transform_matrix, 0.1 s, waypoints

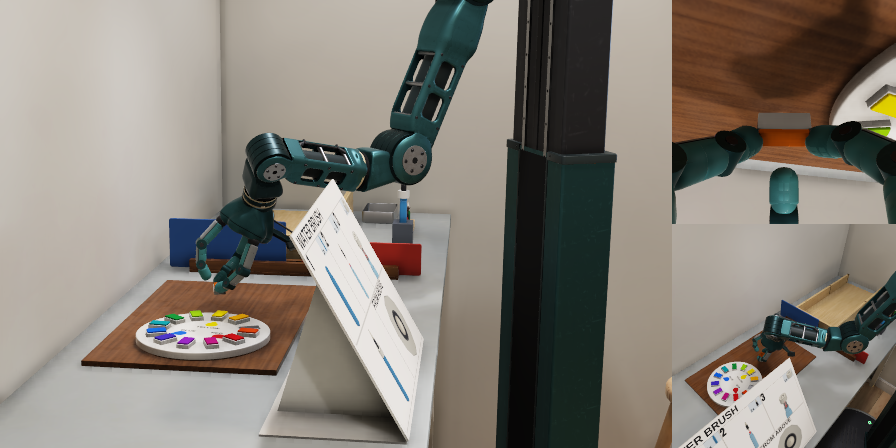R 545 31 72, 51 -6 -86, 54 80 26, 25, tips 0 -24 152, 21 12 152, -12 7 149. Camera 887 1880 567, -28 -94 -21, -96 29 1
matrix: -0.674 0.535 0.509 0.545 0.591 0.804 -0.063 0.031 -0.443 0.258 -0.858 0.072; gripper: 0.025; thumb: 0.000 -0.024 0.152; index: 0.021 0.012 0.152; middle: -0.012 0.007 0.149

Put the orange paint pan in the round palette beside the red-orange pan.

matrix: -0.848 0.184 0.497 0.539 0.286 0.948 0.136 0.067 -0.446 0.258 -0.857 0.073; gripper: 0.011; thumb: 0.000 -0.020 0.150; index: 0.016 0.009 0.150; middle: -0.016 0.009 0.150
